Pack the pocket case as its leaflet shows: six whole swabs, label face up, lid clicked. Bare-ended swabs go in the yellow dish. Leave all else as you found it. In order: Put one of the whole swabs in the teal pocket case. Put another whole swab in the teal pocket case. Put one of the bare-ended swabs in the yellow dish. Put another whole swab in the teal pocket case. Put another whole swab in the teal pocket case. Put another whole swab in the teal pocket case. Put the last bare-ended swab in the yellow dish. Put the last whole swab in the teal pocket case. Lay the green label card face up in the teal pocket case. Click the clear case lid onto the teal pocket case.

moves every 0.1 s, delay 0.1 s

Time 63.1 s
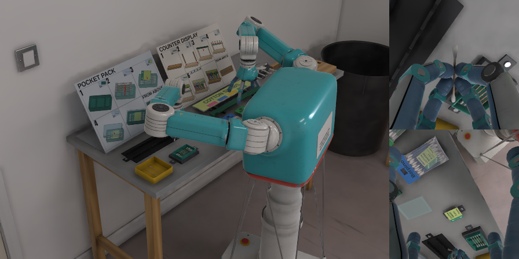C533 R554751708501600500454500411126t500427623i572500623m500572623r428500623e563710778 L485786678500600500587500549008t500511622i510500622m500490622r490500622e473723606

L509497475499533500500
L507497481499524500500
L505498490500514500500
hold
hold
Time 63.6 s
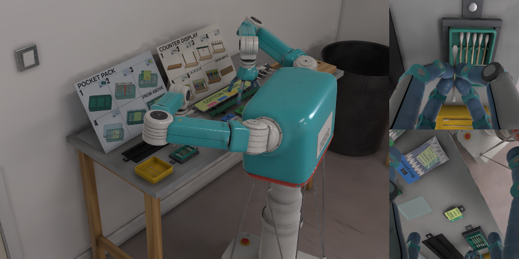C533 R554751708501600500454501411126t500427623i572500623m500572623r428500623e563710778 L488785668500600500600500505008t500511622i510500622m500490622r490500622e473723598

hold
L500501500
L500505500
L501508500
L501508500e500502503
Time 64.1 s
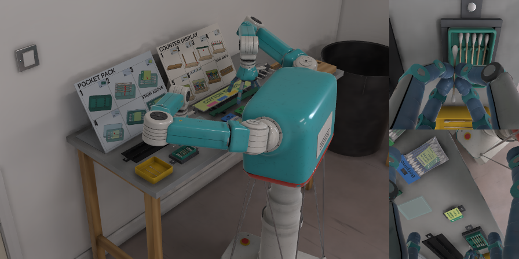C533 R554751708501600500454501411126t500427623i572500623m500572623r428500623e563710778 L488786669500600500600500505008t500511622i510500622m500490622r490500622e473724598

L501507501
L501506501
hold
hold
Li501500500m500499500
